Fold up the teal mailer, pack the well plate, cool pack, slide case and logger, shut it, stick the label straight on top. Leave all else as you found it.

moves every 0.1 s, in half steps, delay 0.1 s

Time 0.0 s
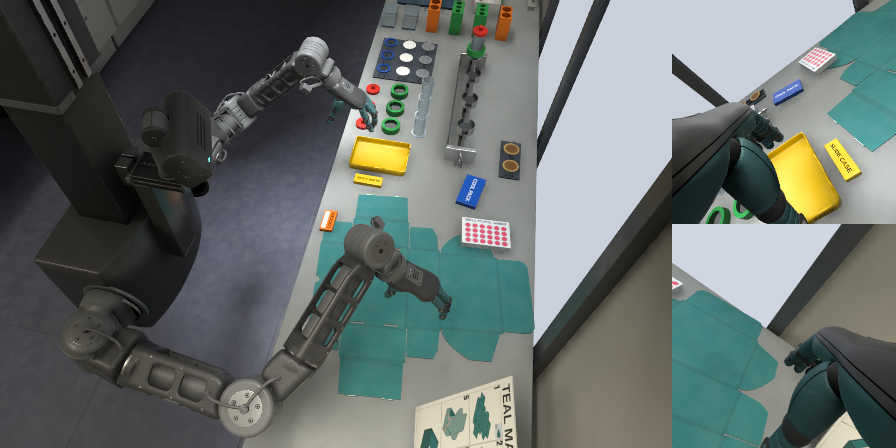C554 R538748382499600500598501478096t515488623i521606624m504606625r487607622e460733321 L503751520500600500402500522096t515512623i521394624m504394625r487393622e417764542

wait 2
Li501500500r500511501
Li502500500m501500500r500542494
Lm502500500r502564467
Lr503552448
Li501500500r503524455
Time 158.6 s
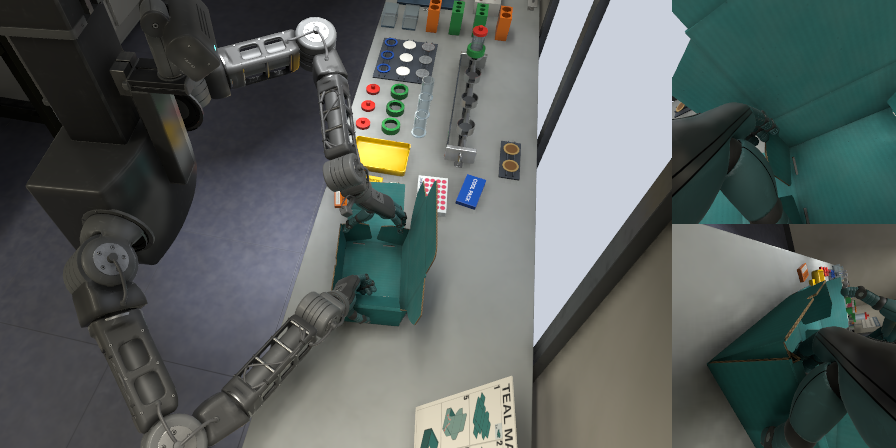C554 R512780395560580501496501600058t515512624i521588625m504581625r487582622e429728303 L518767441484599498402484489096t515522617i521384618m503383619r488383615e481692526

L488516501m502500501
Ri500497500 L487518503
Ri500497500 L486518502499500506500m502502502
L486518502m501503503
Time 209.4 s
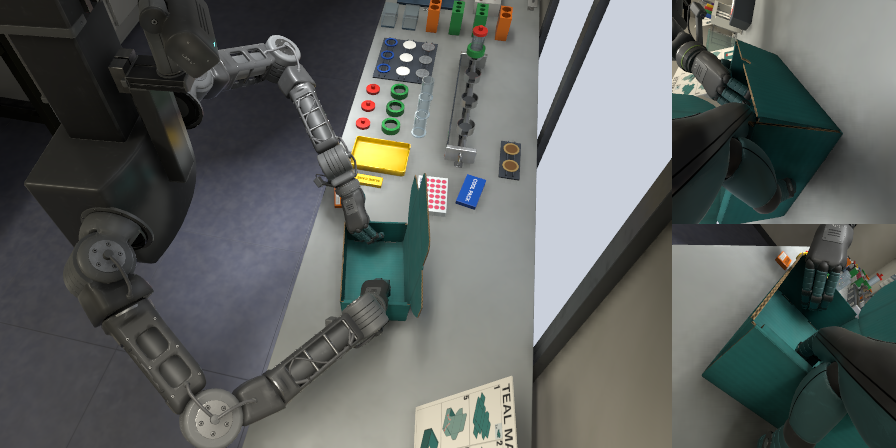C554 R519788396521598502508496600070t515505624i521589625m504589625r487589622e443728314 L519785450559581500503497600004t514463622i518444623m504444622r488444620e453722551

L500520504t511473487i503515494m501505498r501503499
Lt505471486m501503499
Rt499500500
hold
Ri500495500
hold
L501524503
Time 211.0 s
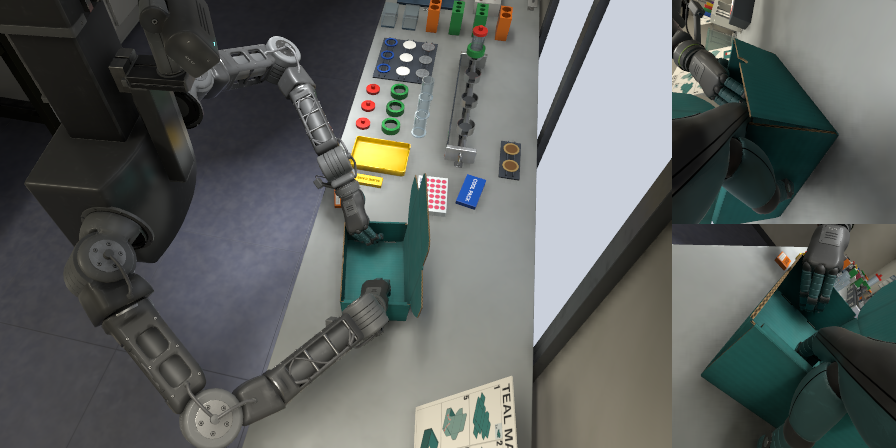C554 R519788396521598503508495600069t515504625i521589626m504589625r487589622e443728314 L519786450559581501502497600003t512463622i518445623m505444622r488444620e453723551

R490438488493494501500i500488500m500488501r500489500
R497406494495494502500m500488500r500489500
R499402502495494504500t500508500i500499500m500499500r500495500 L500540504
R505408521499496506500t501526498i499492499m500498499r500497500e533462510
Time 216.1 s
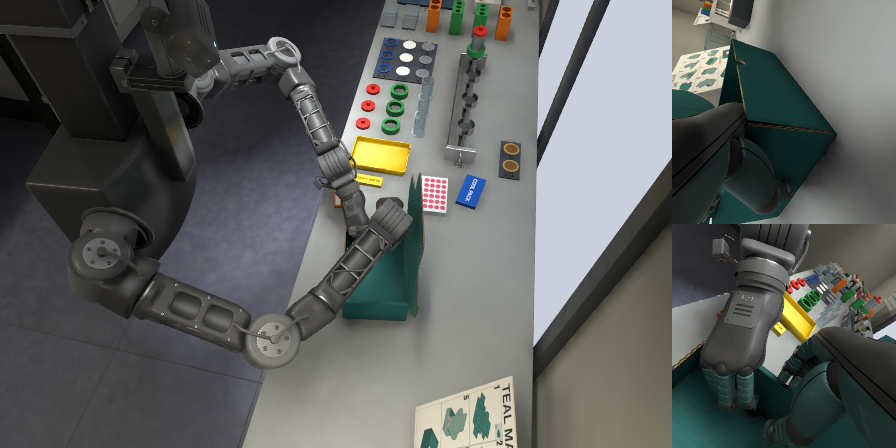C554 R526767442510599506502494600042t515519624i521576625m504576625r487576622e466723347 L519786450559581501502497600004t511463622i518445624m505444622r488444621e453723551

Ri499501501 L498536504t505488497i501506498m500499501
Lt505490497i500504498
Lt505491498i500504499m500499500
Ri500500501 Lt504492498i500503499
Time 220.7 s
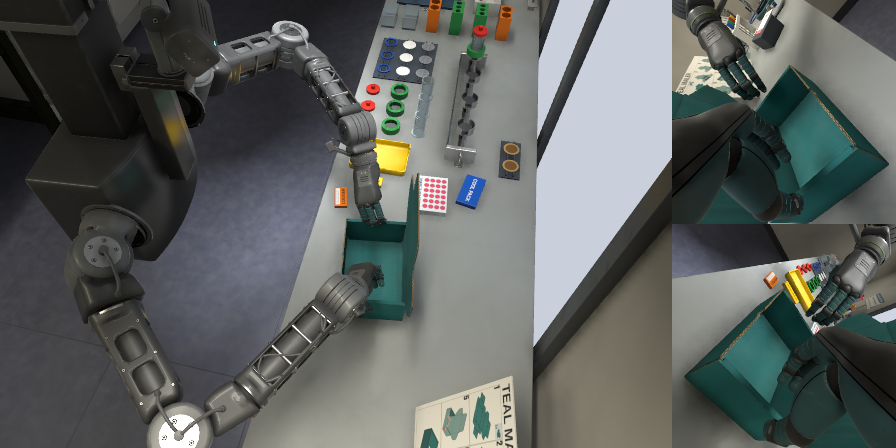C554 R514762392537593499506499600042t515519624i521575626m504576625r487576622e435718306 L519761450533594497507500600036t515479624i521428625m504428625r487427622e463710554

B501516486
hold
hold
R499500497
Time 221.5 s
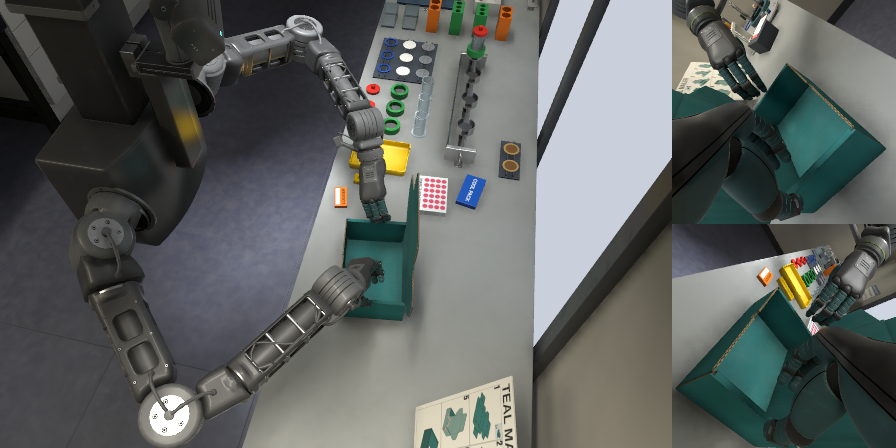C554 R514762395537593497511498599042t515519624i521575626m504576625r487576622e430718312 L522761453533594496512500599036t515479624i521428625m504428625r487427622e470710558

hold
hold
Li500499501
Lt500507502i501491502m501495501r500504498
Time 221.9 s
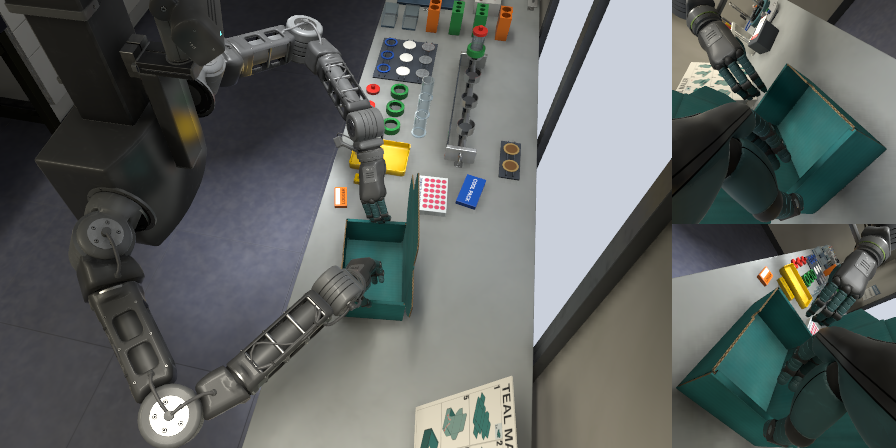C554 R514762394537593497511499599042t515519624i521575626m504576625r487576622e430718312 L522761453533594496512500599036t515479624i521428625m504428625r487427622e470710558

Lt500518502i502481502m501485502r501521487
Lt500527500i502472499m502474501r502533466
Lt500526497i502479498m502472499r503527456
Li501486497r502511461
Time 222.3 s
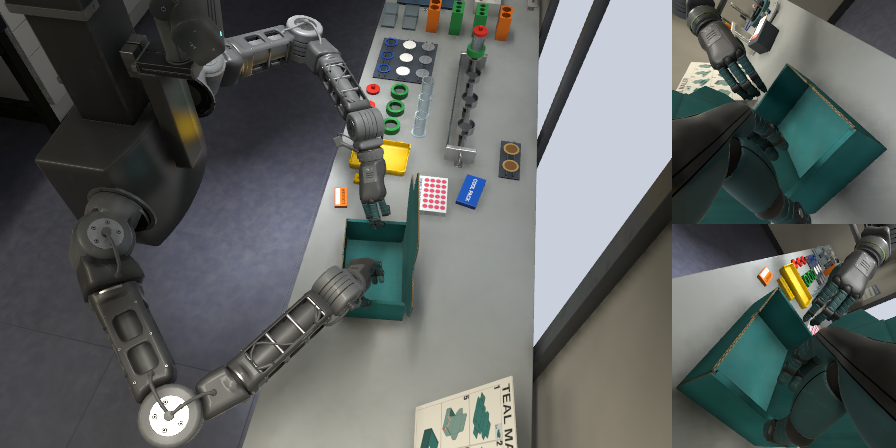C554 R514762394537593497511499599042t515519624i521575626m504576625r487576622e430718312 L522761453533594496512500599080t515501626i523403627m505408627r489456598e470710558

Lr501501477
Lm500497499
Lr500500496
R482498486501502507500 L498500521499490502500
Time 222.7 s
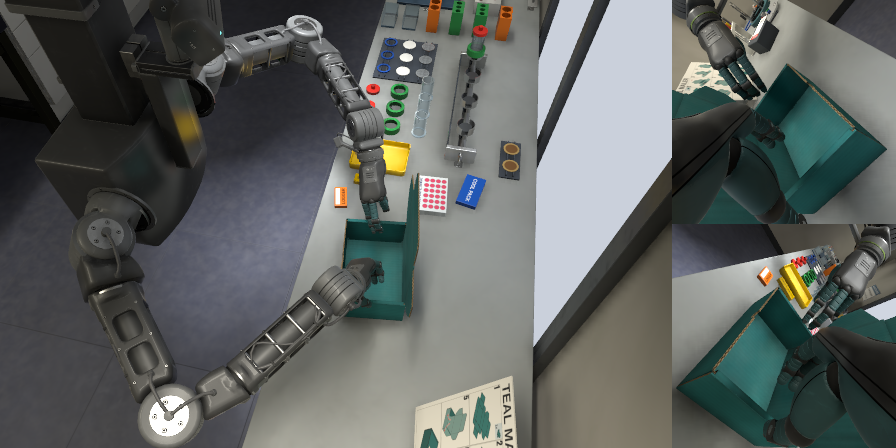C554 R514762394537593497511499599042t515519624i521575626m504576625r487576622e430718312 L522761453533594496512500599096t515512623i524395624m506394625r490460567e470710558

R446496456502504519500 L492502563495468506500
R415496434503506529500 L490504594493450510500
R401500426505506534500 L496506599492444512500
R404498424504506536500 L514508586490442511500
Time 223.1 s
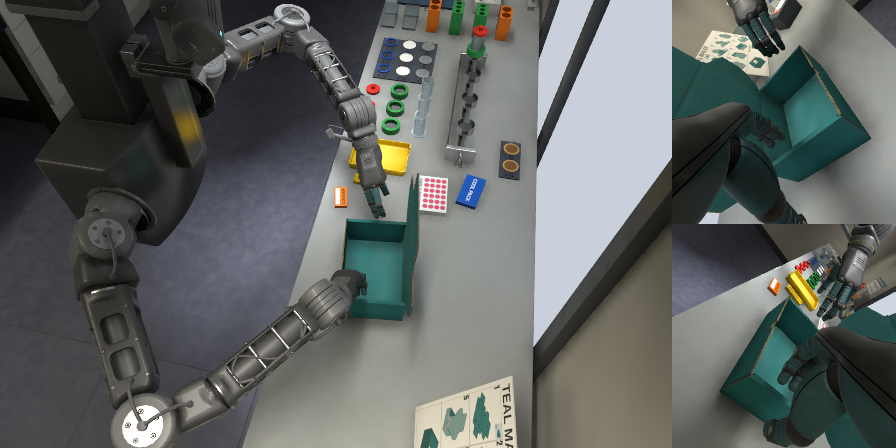C554 R500761385523597498514499599042t515519624i521575626m504576625r487576622e422715307 L521762467529596501486504599096t515512623i524395624m506394625r490460566e461707566

R409498424502508535500 L530510572490440511500
R426498439501506528500 L542512558492438512500
R457500469501502516500 L553514545492438512500
L568516535490438511500
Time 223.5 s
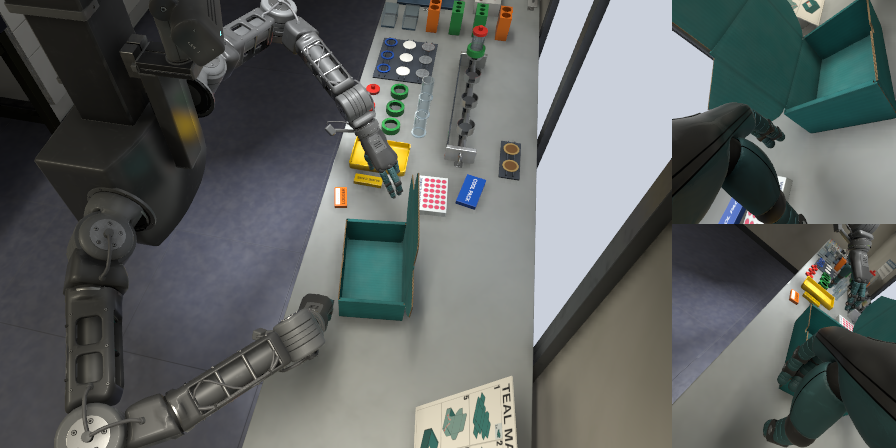C554 R482761371501600500519500598042t515519624i521575626m504576625r487576622e406708300 L527764482519598505444507582096t515512623i524395624m506394625r490460566e452704572

L579514525490438511500
L584514516492438512500e546524467
L589516510492438512500
R501500498 L596514507490438511500
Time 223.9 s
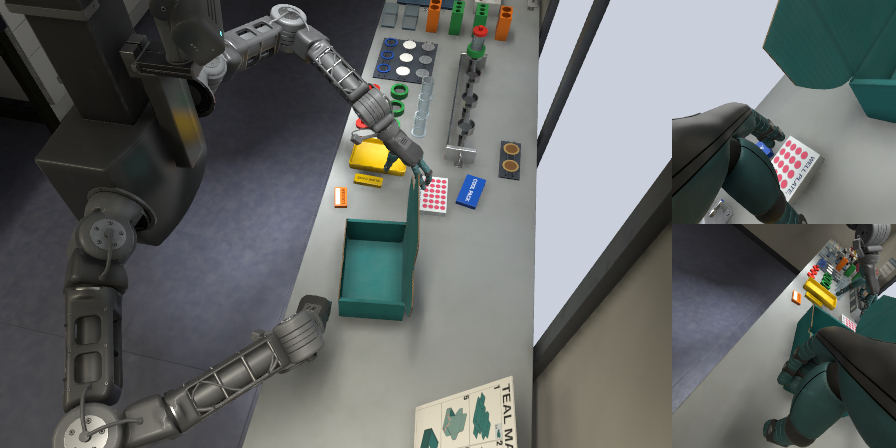C554 R481761371500600500519500598042t515519624i521575626m504576625r487576622e405708300 L544768487508600504413505548096t515512623i524395624m506394625r490460566e459708567

L600512507490438511500
L581508504494448508500
L542504501498472504500
hold
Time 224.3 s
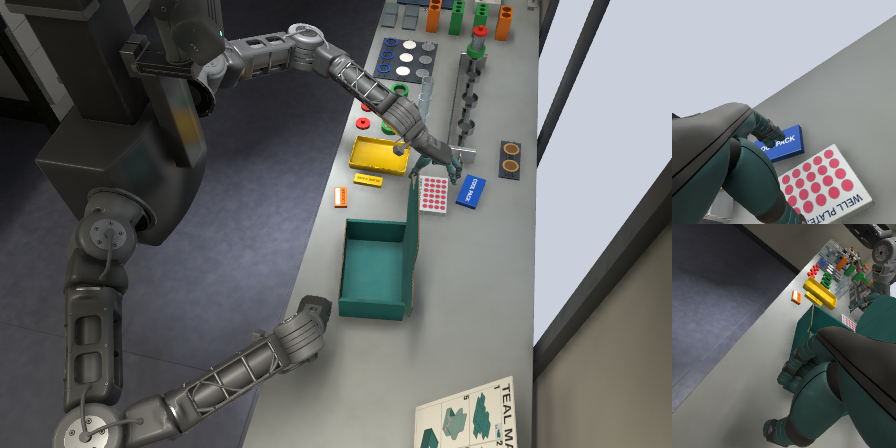C554 R482761371500600500519500598042t515519624i521575626m504576625r487576622e405708300 L562770488500600500400500509096t515512623i523395624m506394625r490460566e472715554

hold
hold
hold
hold
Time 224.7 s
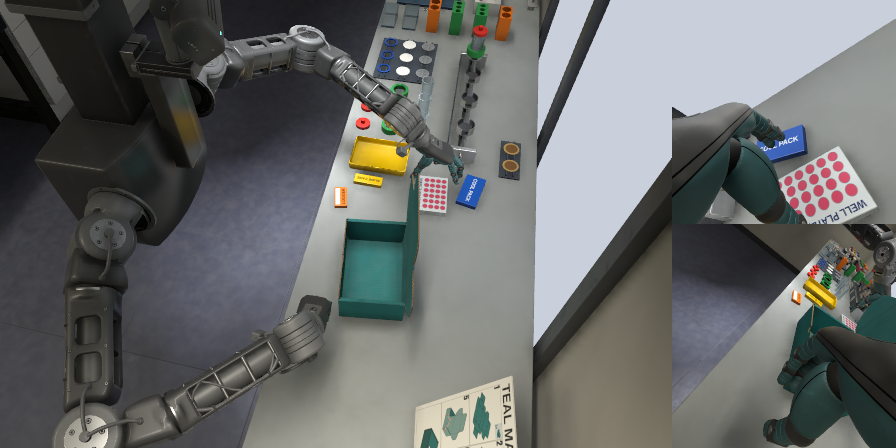C554 R482761371500600500519500598042t515519624i521575626m504576625r487576622e405708300 L562770488500600500400500509096t515512623i523395624m506394625r490460566e472715554

R498498499 L499500497
hold
hold
R501500498 L501498498
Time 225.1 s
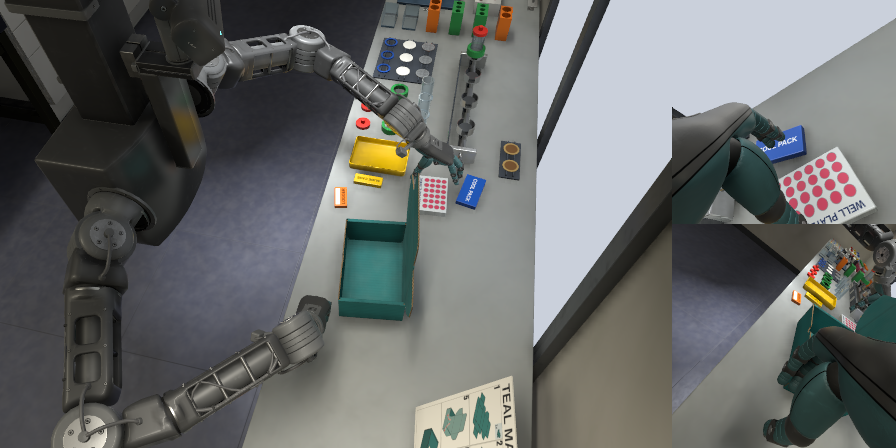C554 R481761371500600500519500598042t515519624i521575626m504576625r487576622e405707300 L561770488500600500400500509096t515512623i523395624m506394625r490460566e472715554

hold
L500504500
L497530501500504500500
L497560501500510500500
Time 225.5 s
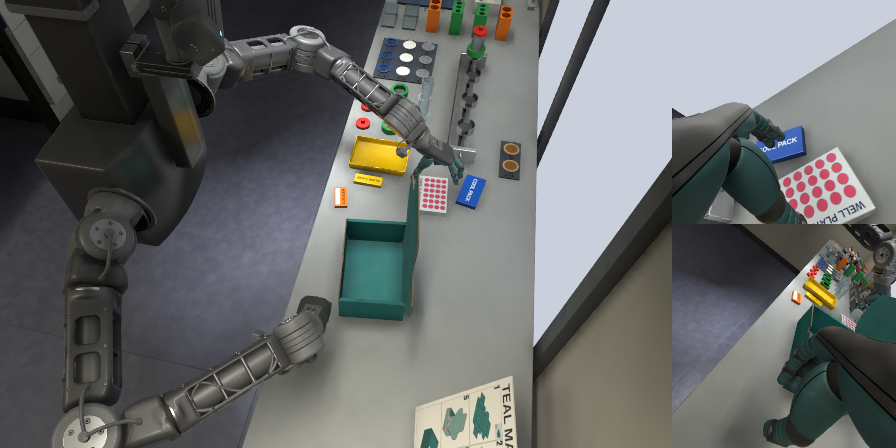C554 R482761371500600500519500598042t515519624i521575626m504576625r487576622e405707300 L561772488500600500401500510096t515512623i523395624m506394625r490460566e471716554

L497568501500510500500
L497560501500506500500e501512494
L499546502
L501538503
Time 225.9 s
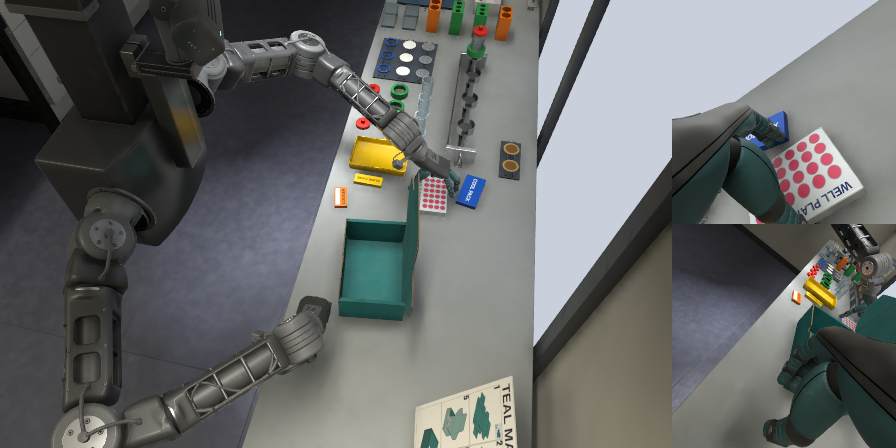C554 R481761371500600500519500598042t515519624i521575626m504576625r487576622e405707300 L561785488500600500401500515096t515512623i523395624m506394625r490460566e471719553

L500524500
hold
hold
hold
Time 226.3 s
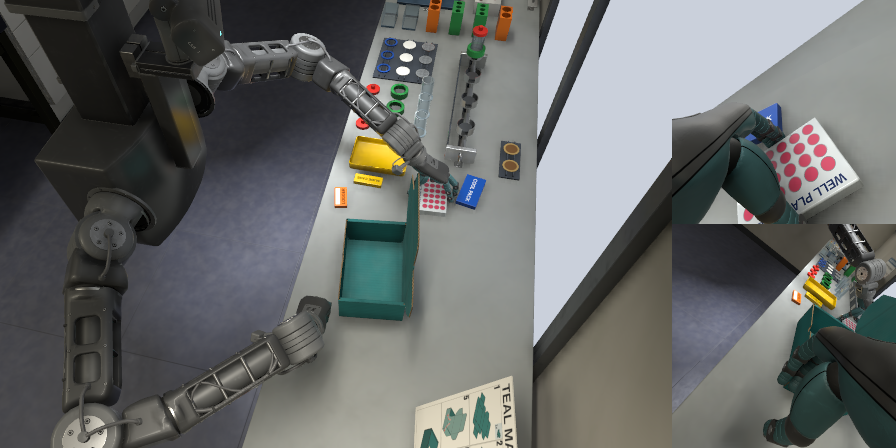C554 R481761371500600500519500598042t515519624i521575626m504576625r487576622e405707300 L561788488500600500401500515096t515512623i523395624m506394625r490460566e471721552

hold
hold
hold
L499500502
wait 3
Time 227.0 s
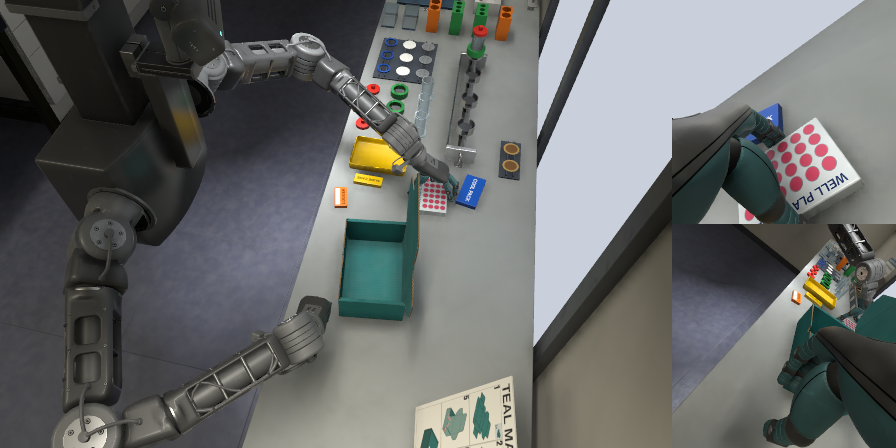C554 R481761371500600500519500598042t515519624i521575626m504576625r487576622e405707300 L561788488500600500401500515096t515512623i523395624m506394625r490460566e471720552

Lt500495501i500505501m500505500
hold
Lt500494501i500506500m500505500
Lt500493500i500505500m500505500
Lt500494500i500505500m500505500
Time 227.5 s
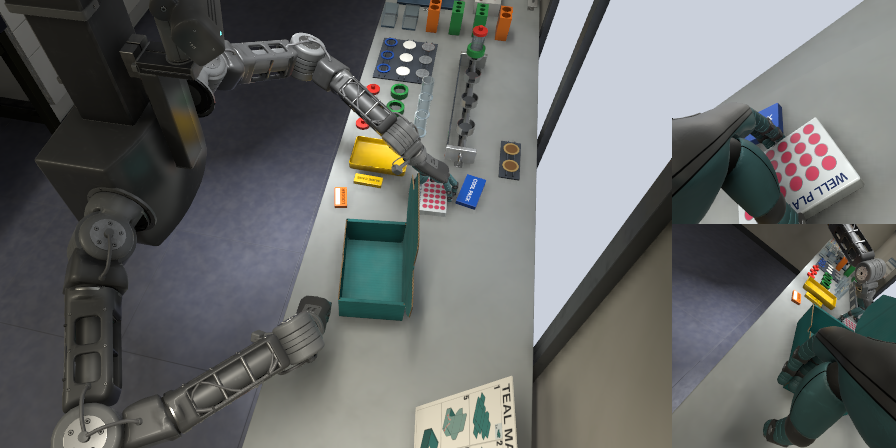C554 R481761371500600500519500598042t515519624i521575626m504576625r487576622e405707300 L561788488500600500401500515093t515507624i523400625m506398625r490460566e471720552

Lt500495500i500506500m500505500
Lt500499500i500501500m500505500
Lm500505500
Lt500494501i500503501m500501500
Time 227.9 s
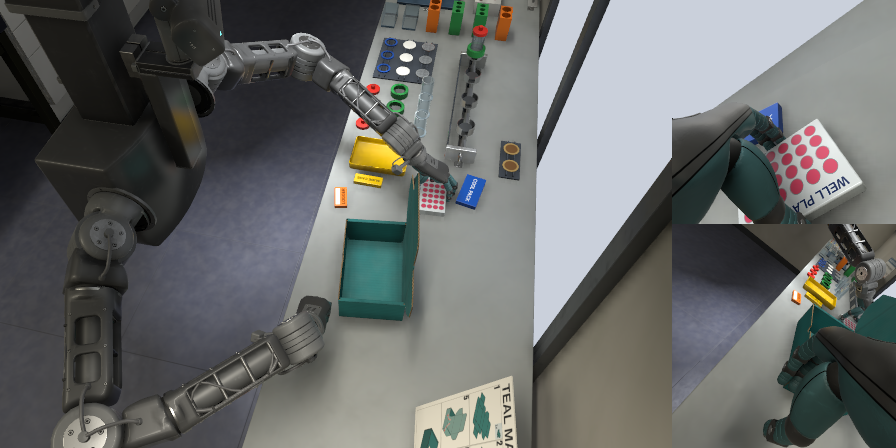C554 R481761371500600500519500598042t515519624i521575626m504576625r487576622e405707300 L561788488500600500401500515084t515503624i523404625m506404625r490460566e471720552

Lt500484501i500508501m500504500r500499498
Lt501476501i500511501m500508500r500500497
Lt501474500i499513501m500511500r500500497
L500482500m500512500r500500497
L500448500t501476500r500500497
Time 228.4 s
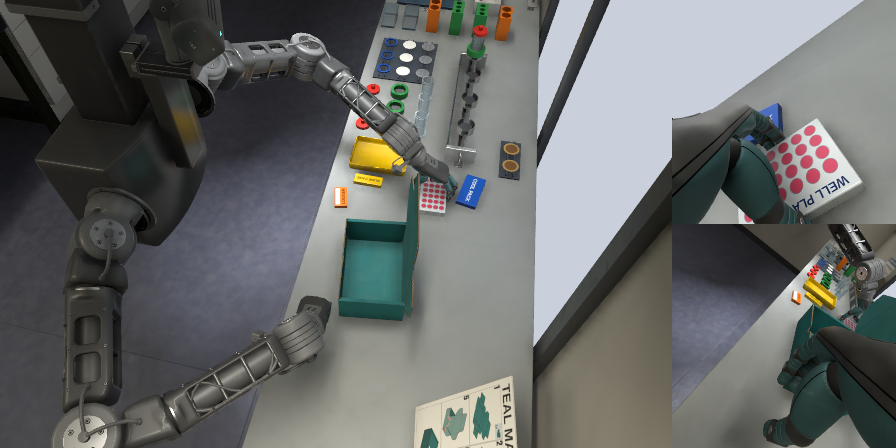C554 R481761371500600500519500598042t515519624i521575626m504576625r487576622e405707300 L561788488500600500401500515081t515500624i524405625m506404625r490460563e471720552

L500422500r500500497
L493416501r500500497
L470430501
L435456500499498502500r500499497
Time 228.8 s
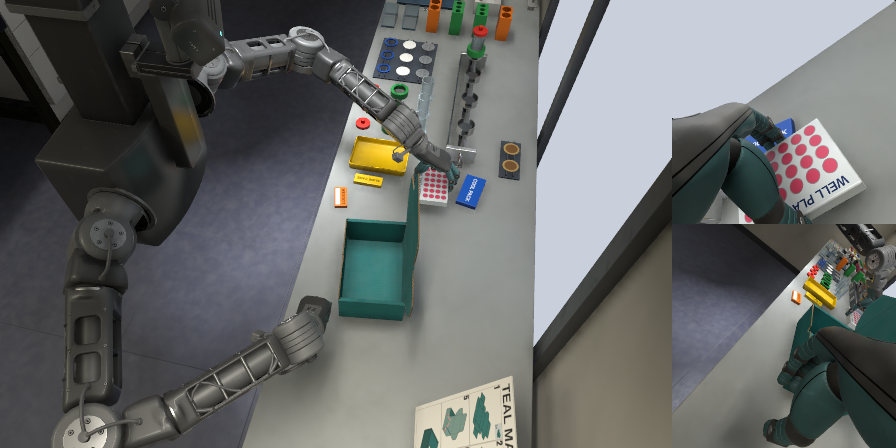C554 R482761371500600500519500598042t515519624i521575626m504576625r487576622e405707300 L560772488500600500401500515081t515500624i523405625m506405625r490460559e469715557

L408474495
L395480489500498500500e458476542
L395480477500498500500r500499499
R500500500 L400476462499496502500
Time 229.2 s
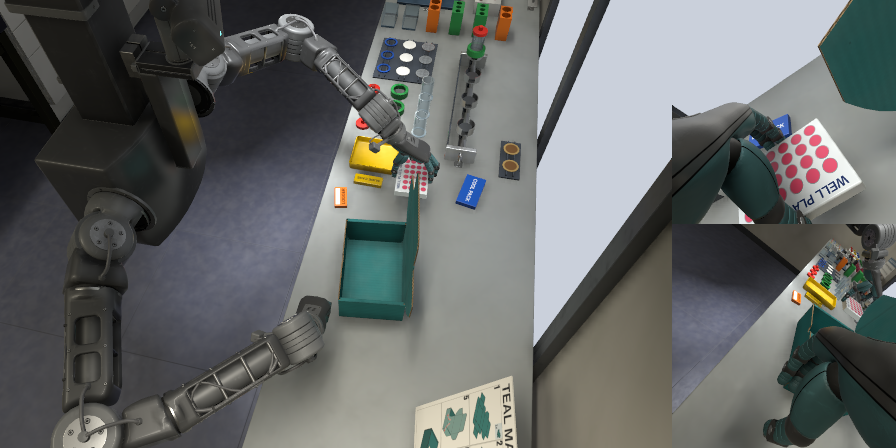C554 R481761371500600500519500598042t515519624i521575626m504576625r487576622e405707300 L543767487500600500401500514081t515500624i523405625m506405625r490459557e463711563

L410476443499496502500
L426478421r499499499
L445480406500498500500
L461484397500496500500e565534430
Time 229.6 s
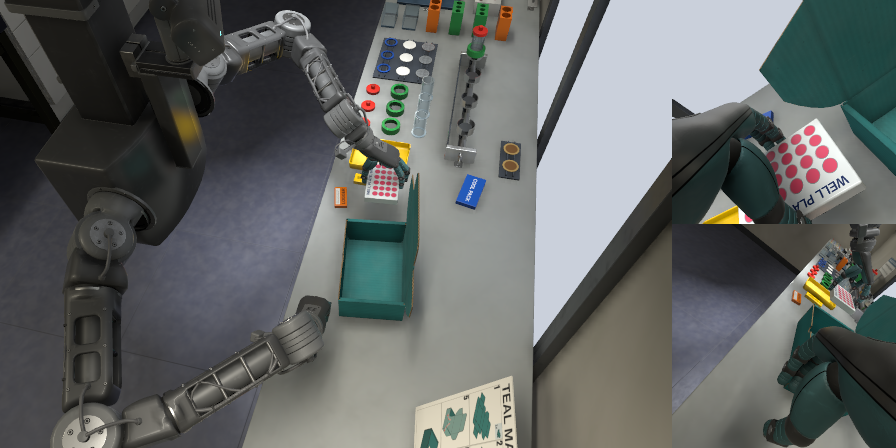C554 R481761371500600500519500598042t515519624i521575626m504576625r487576622e405707300 L524762476500600500401500512081t515500624i523405625m506405625r490458556e463712563

L475490392e571534415
L484494388e568534402
L491498387499498502500e563532395
L496502385e555526389
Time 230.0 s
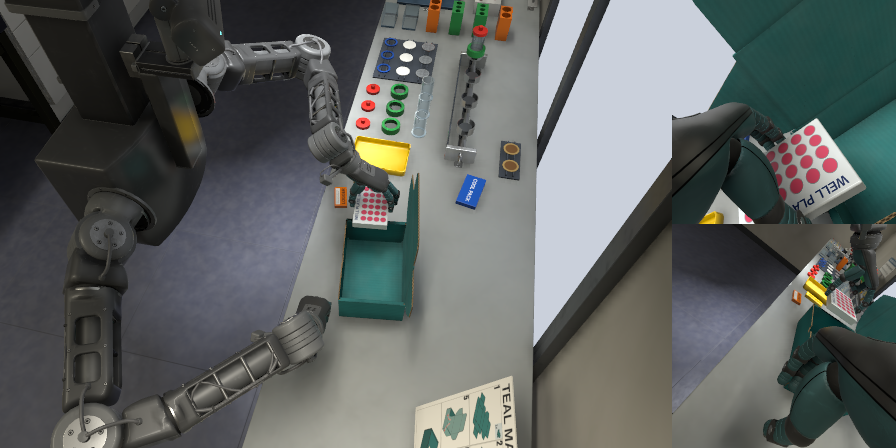C554 R481761371500600500519500598042t515519624i521575626m504576625r487576622e405707300 L517760453500600500400500510081t515500624i523405625m506405625r489457555e477720546

L501504386e545522391
L502504386e535516388
L502506409501498498500e524512409
L501504454
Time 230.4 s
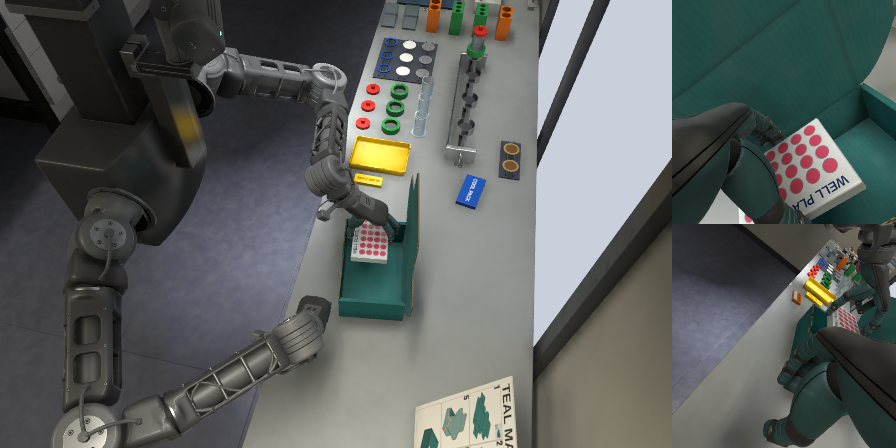C554 R481761371500600500519500598042t515519624i521575626m504576625r487576622e405707300 L516761428499600500400499509081t515500624i523405625m506405625r489457555e486724522

L500500491
hold
hold
hold
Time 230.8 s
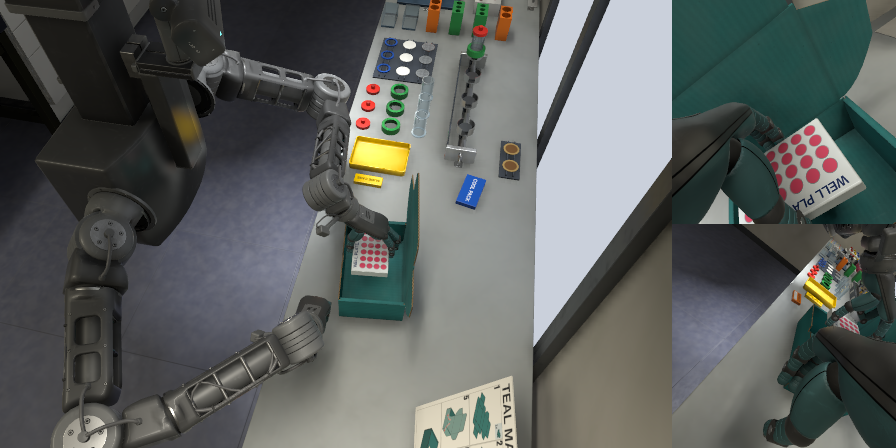C554 R481761371500600500519500598042t515519624i521575626m504576625r487576622e405708300 L516761423500600501400500508081t515500624i523405625m506405625r489457555e488725515

L508528497
L513558500
L509578500
L503580499e485526503
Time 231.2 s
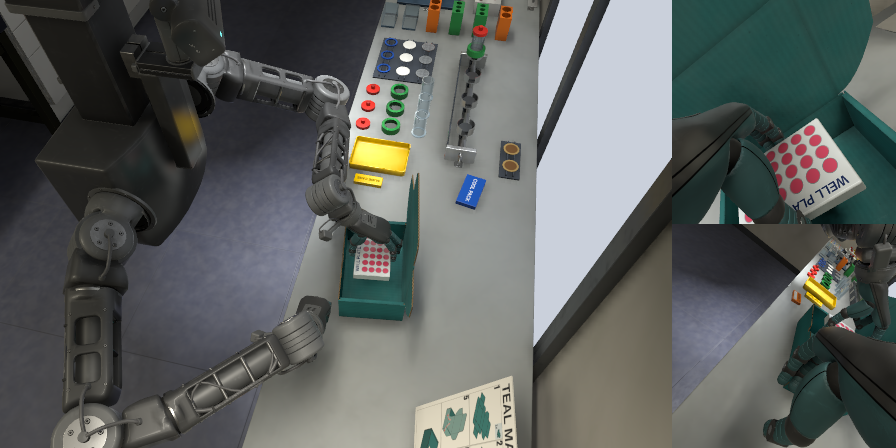C554 R481761371500600500519500598042t515519624i521575626m504576625r487576622e405708300 L518767422500600500400500508081t515500624i523405625m506405625r489457555e487727516

L500572500e487520503
L500560500
L500546500
L500532500
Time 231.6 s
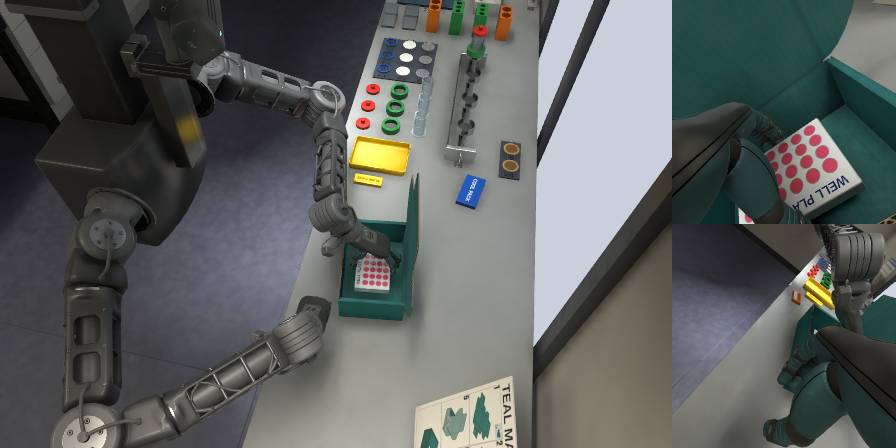C554 R481761371500600500519500598042t515519624i521575626m504576625r487576622e405707300 L518783423500600501400500508081t515500624i523405625m506405625r489457555e484732516

L500518500
hold
hold
hold
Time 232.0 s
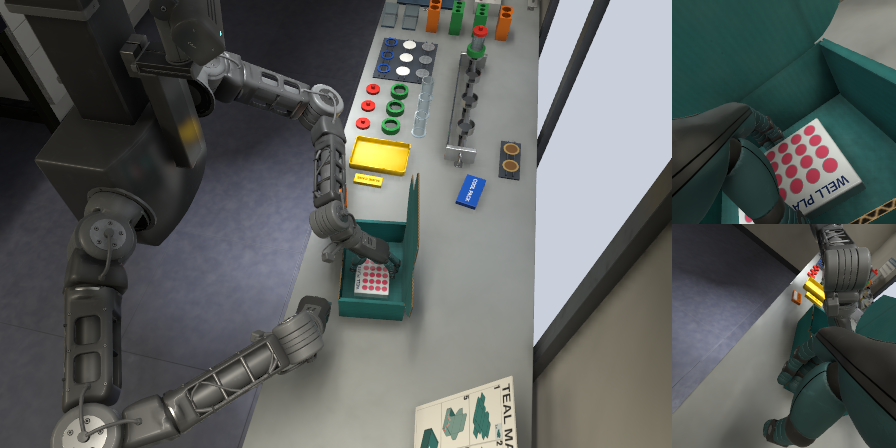C554 R481761371500600500519500598042t515519624i521575626m504576625r487576622e405707300 L518787422500600500400500508081t515501624i524405625m506405625r489457555e483734516

Lt500488501i500507501m500506500
Lt499500500i500501500m500501500
Lt500502500i500498500m500498500
Lt500504500i500496500m500496500
Lt500506500i500493500m500493500r500501503
Li500496500m500495500r501502506
Lt500502500m500498500r501502508
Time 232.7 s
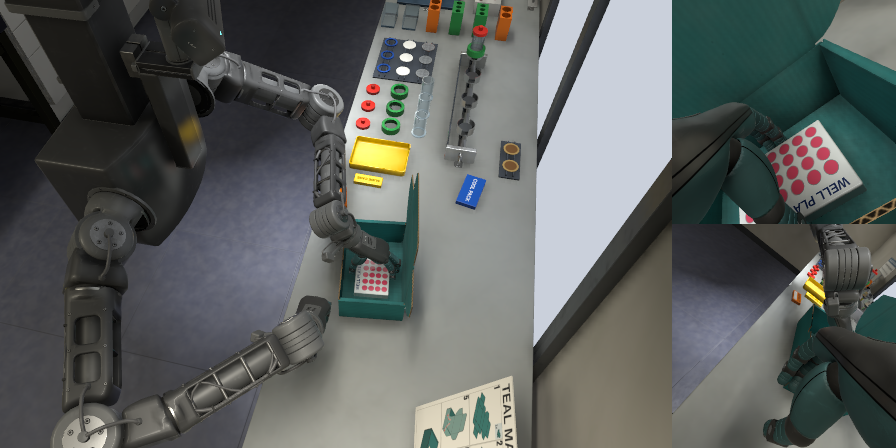C554 R481761371500600500519500598042t515519624i521575626m504576625r487576622e405707300 L518787422500600500400500508091t515506624i524400625m506400626r489457556e483734516

hold
Lr500500504
Lr500500503
hold
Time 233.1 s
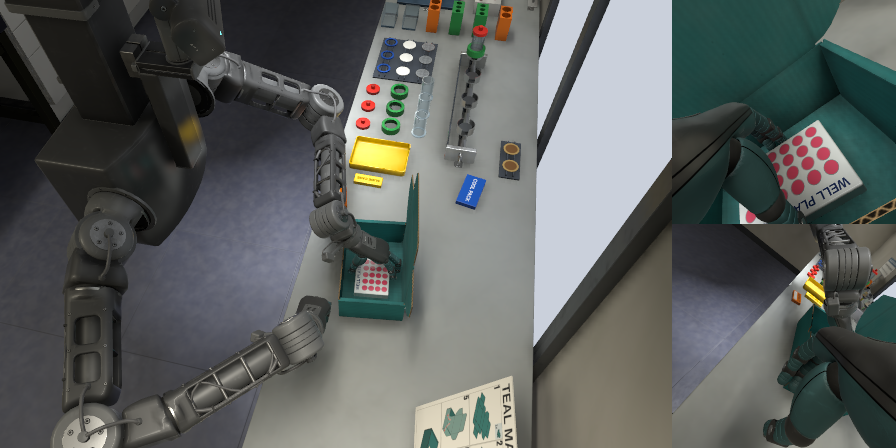C554 R481761371500600500519500598042t515519624i521575626m504576625r487576622e405707300 L518787422500600500400500508095t515508624i524399625m506398625r490459564e483734516

L500496500
L500470500
L500430500e516474504
L497402501e521464504
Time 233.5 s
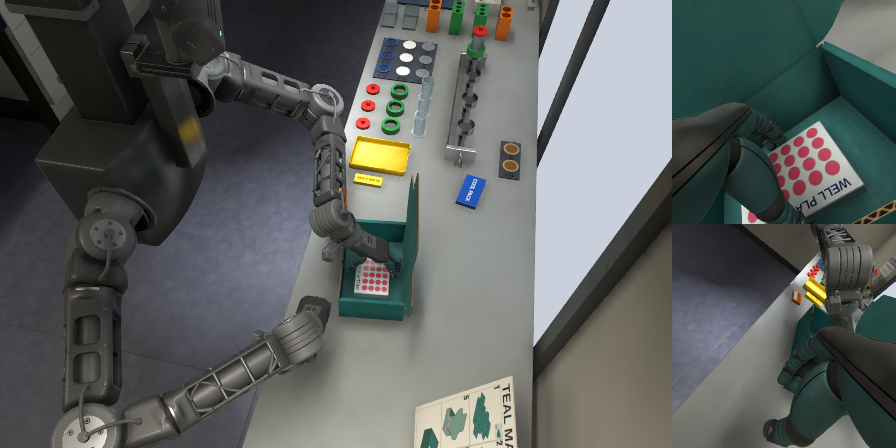C554 R481761371500600500519500598042t515519624i521575626m504576625r487576622e405707300 L518783422500600500400500508095t515508624i524399625m506398625r490460566e484732516

L493394501e520462501
L486414522
L480446557500502500500
L480476591500504500500
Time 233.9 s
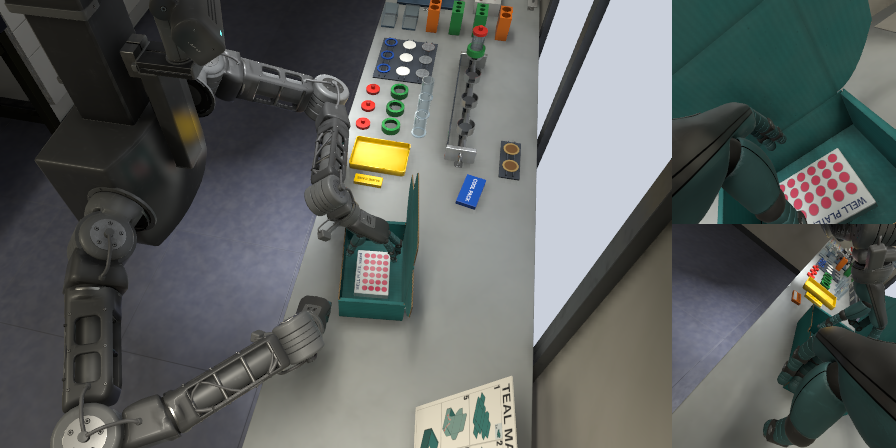C554 R481761371500600500519500598042t515519624i521575626m504576625r487576622e405707300 L516764424500600500400500508095t515508624i524399625m506398625r490460566e487726517

L485492612501506503500
L497500620501508503500e450470623
L506502620500508500500e439460624
L518504617500508500500e431456613
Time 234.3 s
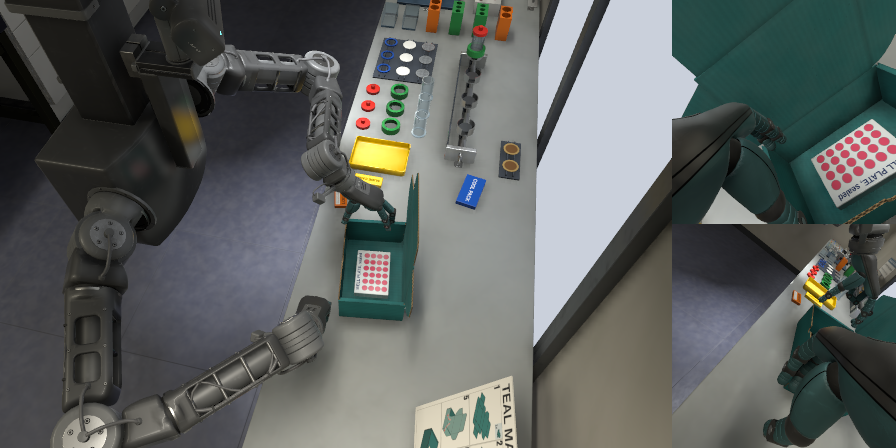C554 R481761371500600500519500598042t515519624i521575626m504576625r487576622e405707300 L514761446500600500401500512095t515508624i524399625m506398625r490460566e479722540

L529504614502510501500
L546506607502510501500
L564510598500510500500
L583510583500512500500
